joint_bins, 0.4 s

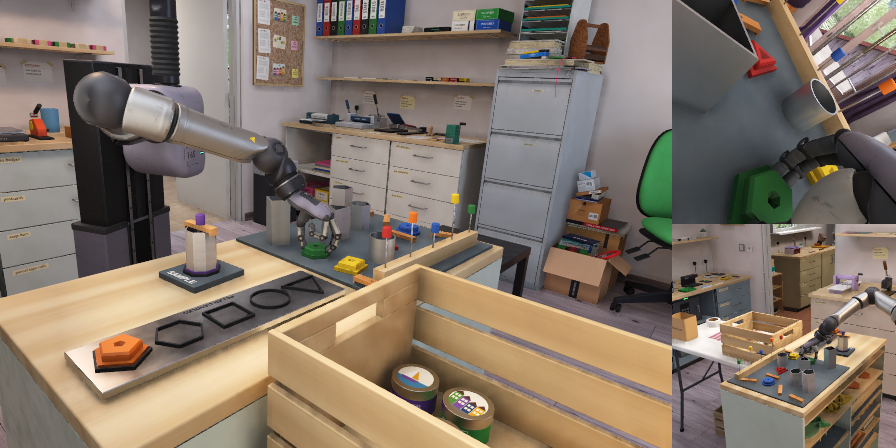R joints 114 60 53 115 -121 -49 64, 517 -172 28, 0 0 -100, 100 8 0, 38, tips 13 14 104, 20 65 105, 6 65 105, -8 34 53. Torso joints 736. Base. Camera 810 -1016 340, -28 92 -28, 95 30 5

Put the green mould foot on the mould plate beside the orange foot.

141 134 130 128 146 121 113 74 128 129 128 128 126 127 127 126 128 128 128 126 128 128 128 128
